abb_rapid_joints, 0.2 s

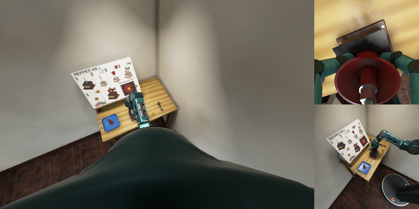R joints -13 19 80 29 -70 131, 517 152 94, 1 0 -100, -52 -85 -1, 49, tips 0 -32 152, 29 17 152, -29 17 152. Torso joints 836. Base. Camera 97 -5 874, 50 -4 -87, -8 -100 0
MoveAbsJ [-13.0,18.9,79.9,29.0,-70.3,131.2], vmax, fine, tool0;
g_MoveTo 49.0;
Set_thumb [0.0,-31.7,152.1];
Set_index [28.8,16.6,152.1];
Set_middle [-28.9,16.7,151.9];
Set_torso [836.2];
Set_base [0.0,0.0,0.0];

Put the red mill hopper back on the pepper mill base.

MoveAbsJ [-13.0,19.0,79.5,29.1,-70.0,131.1], vmax, fine, tool0;
g_MoveTo 35.2;
Set_thumb [0.0,-30.7,151.6];
Set_index [26.8,15.7,151.6];
Set_middle [-26.9,15.7,151.4];
Set_base [-0.1,0.0,0.0];
